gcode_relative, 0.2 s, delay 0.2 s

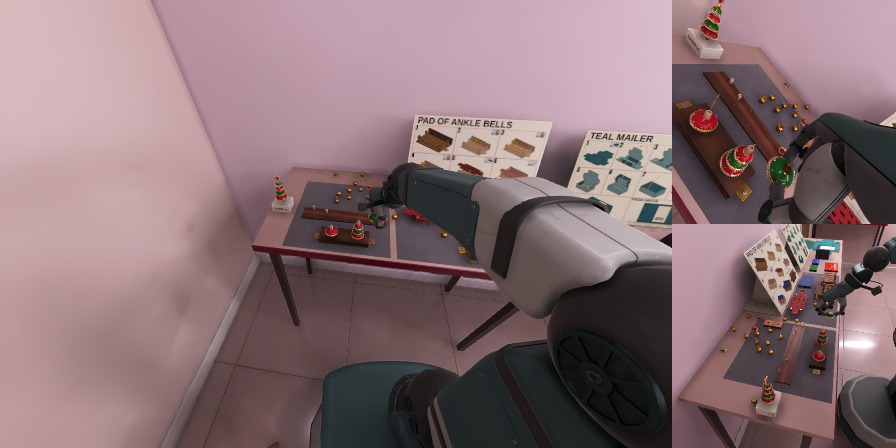R 493 61 119, 0 0 -100, 99 11 0, 19, tips 17 23 107, 17 69 108, 7 45 63. Base. Camera 21 173 579, 70 0 -71, 0 -100 0

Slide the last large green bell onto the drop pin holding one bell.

G91 G1 X10.9 Y42.0 Z-1.1 A0.0 B0.1 C4.6 S4.2
